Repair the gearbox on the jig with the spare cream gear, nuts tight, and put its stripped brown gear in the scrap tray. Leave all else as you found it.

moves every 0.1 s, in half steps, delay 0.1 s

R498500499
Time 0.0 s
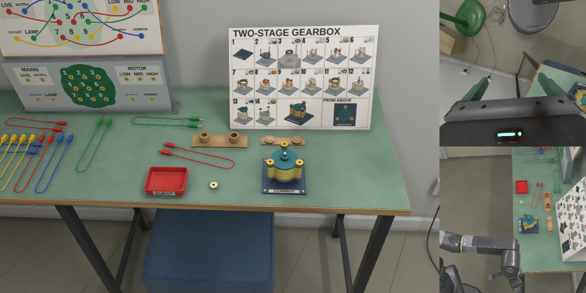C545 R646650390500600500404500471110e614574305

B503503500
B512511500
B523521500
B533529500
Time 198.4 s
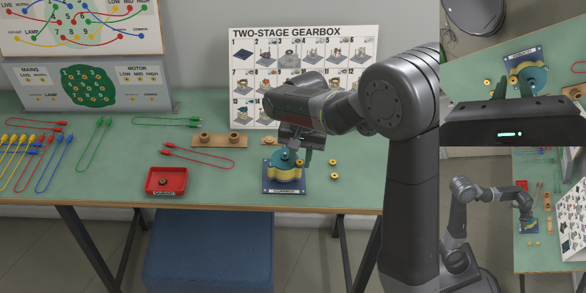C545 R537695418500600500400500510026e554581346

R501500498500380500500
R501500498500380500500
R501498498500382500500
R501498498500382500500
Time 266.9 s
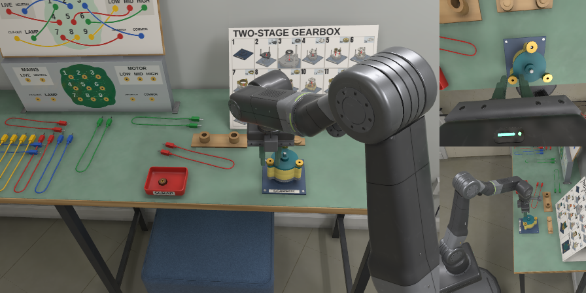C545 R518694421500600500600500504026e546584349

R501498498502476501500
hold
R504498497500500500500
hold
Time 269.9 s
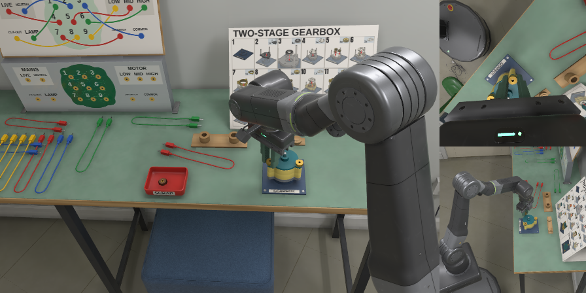C545 R518695421500600500449500586019e546584349

R503500499500618500500
R503498499500612500514
R503498499500570500507
R501498498500524500500
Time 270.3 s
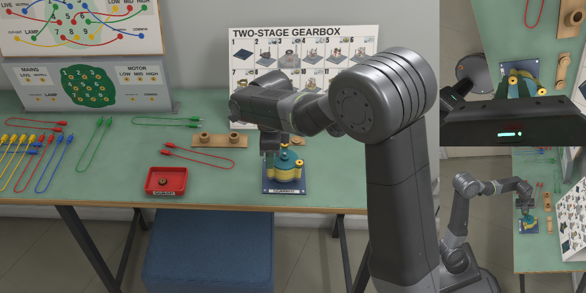C545 R518695421500600500529500596019e546584349

R502500496500504500500
hold
R501498498
hold
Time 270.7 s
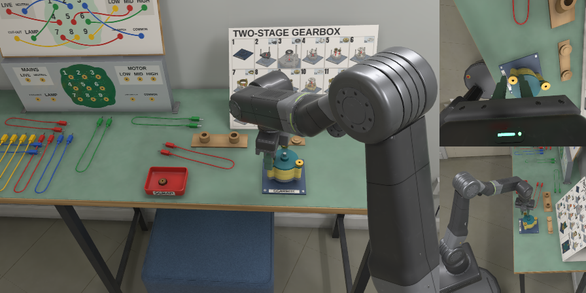C545 R518695420500600500533500594026e546584349

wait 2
R503498499500450500500
R503498499500400500500
R501498498500382500500
R501498498500382500500
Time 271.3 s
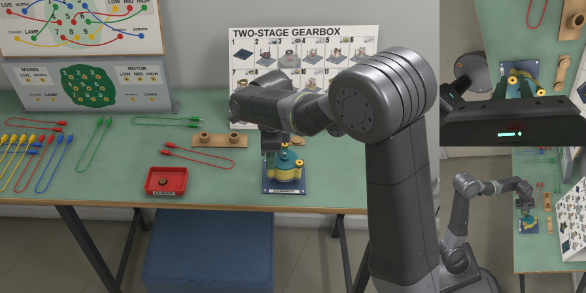C545 R518695421500600500486500599026e546584349

R501500498500380500500
R501500498500380500500
R501498498500380500500
R501498498500382500500
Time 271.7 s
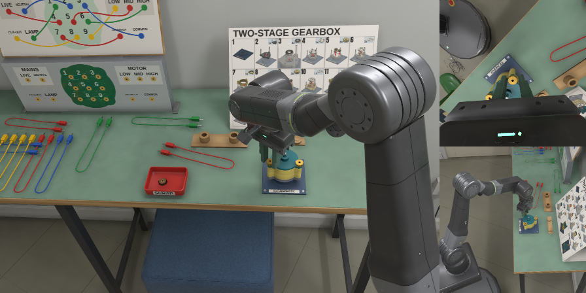C545 R518695421500600500420500560026e546584349

R501498498500382500500
R502498496500380500500
R504498497499380502500
R503498499500380500500
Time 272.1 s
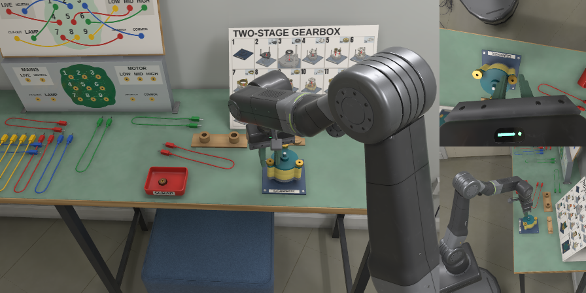C545 R518695420500600500407500464026e546584349

R501500498500382500500
R499500497500382500500
R501498498500380500500
R503498499500380500500
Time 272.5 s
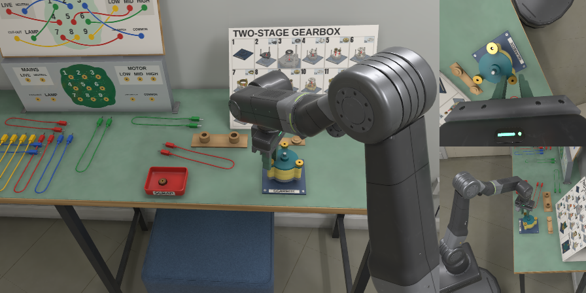C545 R518695420500600500459500409026e546584349

R503498499500382500500
R501498498500382500500
R501498498500380500500
R501498498502380501500
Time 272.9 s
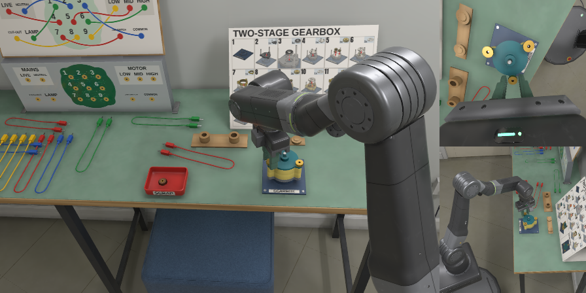C545 R518695421500600500546499411026e546584349

R501498498502380501500
R501498498500380500500
R501500498500382500500
R501500498500390500474
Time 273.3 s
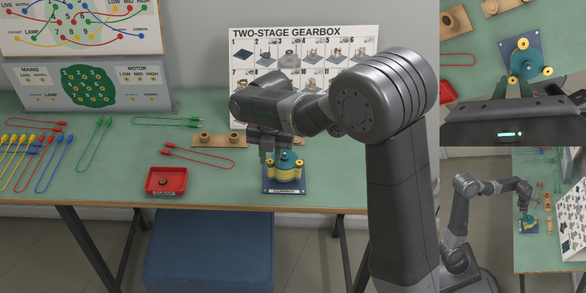C545 R518695421500600500600500492026e546584349

R504498497500430500500
hold
R501498498
R501498498500500500500
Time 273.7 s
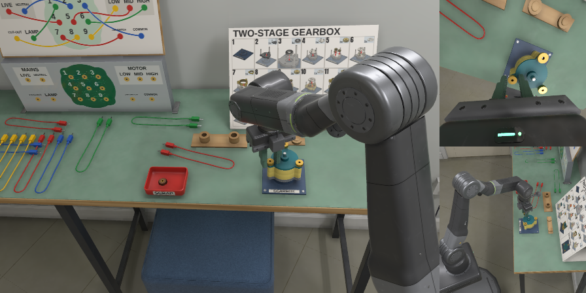C545 R518695420500600500594500534020e546584349

hold
hold
hold
R501498498500550500500
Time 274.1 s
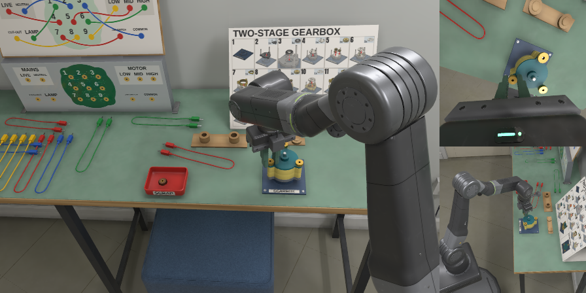C545 R518695420500600500594500534019e546584349

R501498498500600500500
R501498498500618500500
R501498498500618500500
R501498498500618500500
